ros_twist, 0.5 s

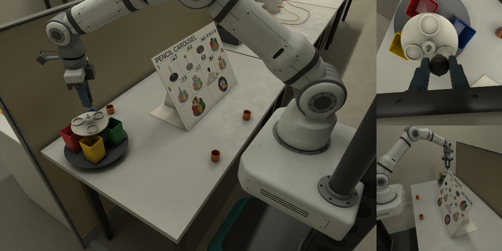R 655 295 207, -1 -1 -100, 67 -74 0, 28. Base. Camera -9 670 703, 44 -61 -66, -81 -58 -1

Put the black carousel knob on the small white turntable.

twist: {linear: {x: 0.004, y: 0.012, z: 0.004}, angular: {x: -0.01, y: 0.00, z: 0.02}}
gripper: {position: 0.023}
cmd_vel: {linear: {x: 0.000, y: 0.000}, angular: {z: 0.000}}
